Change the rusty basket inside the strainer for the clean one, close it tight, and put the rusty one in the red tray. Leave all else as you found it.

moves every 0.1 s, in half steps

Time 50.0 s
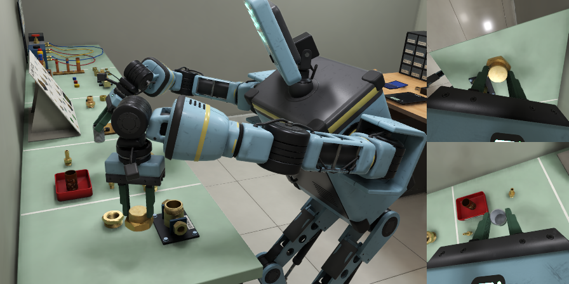C524 R414628561438576480469500595033e479611638 L469626437500600500401500511040e543590445

R566496416500480500500e484494470
R566496416500480500500e482490463
R568496417500478500500e482494459
R571498415501478498500e482496459
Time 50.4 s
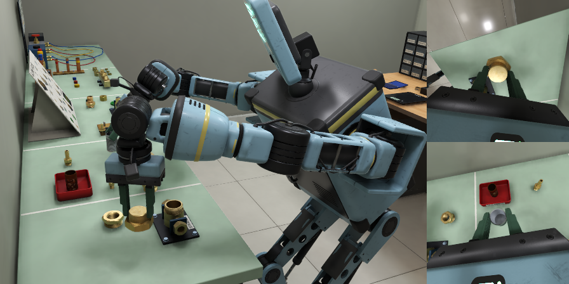C524 R429627542442576471454499589033e476610631 L469626437500600500401500511040e543590445

R569496415499478497500
R568496417498478499500
R568498417500480500500
R569496415500480500500
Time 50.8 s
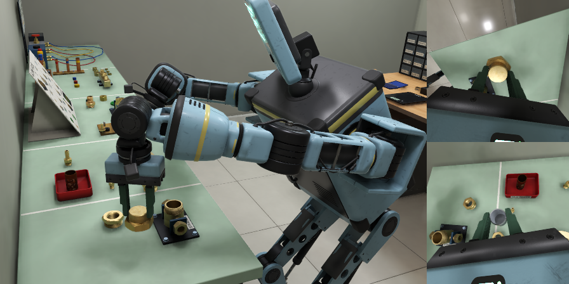C524 R444627524448576462441500581033e472609619 L469626437500600500401500511040e543589445

R569496415500478500500e486490437
R568496417500478500500e489488434
R570496417500478500500e492490432
R570496417500478500500
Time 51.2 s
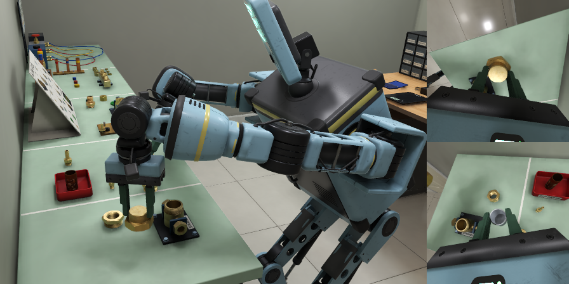C524 R459626505455576454428500570033e469607604 L469626437500600500401500511040e543589445

R568496417498478499500
R568496417498480499500
R568498417500480500500
R564506424500480500500
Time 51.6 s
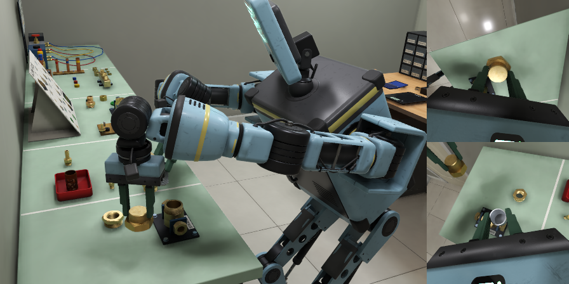C524 R473625487462576447419500558033e470606587 L469626437500600500401500511040e543589445

R556518436500482500500e510504440
R535530461e506506466
R514534483498496499500
R503522497
